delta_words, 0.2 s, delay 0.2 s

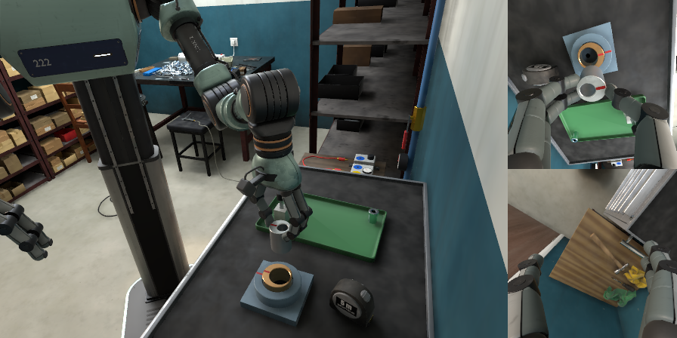R -375 279 295, 0 100 0, 97 0 23, 126, tips 0 -75 146, 12 74 147, -12 74 147. L 15 386 444, 2 100 -5, -73 5 68, 29, tips 0 24 145, 12 -23 146, -12 -22 146. Base. Camera 538, -4 51 86, 100 8 0

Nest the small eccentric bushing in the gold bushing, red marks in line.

R right 0 tipaway 0 L left 5 down 37 near 25 tipaway 3 ccw 2 tipleft 1 close 15t500480492i500516494m500516494 B500500500
